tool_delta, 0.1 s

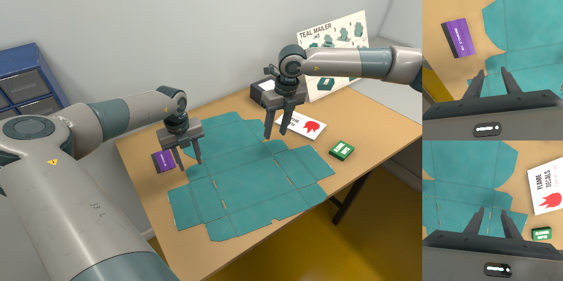R 182 592 615, -6 100 -3, 94 7 34, 50. L -108 629 527, 8 100 2, 94 -8 34, 50. Base. Camera 692, -4 71 71, 100 6 0

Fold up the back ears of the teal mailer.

R513549532501500501500 L499500500500500500500 B500500500
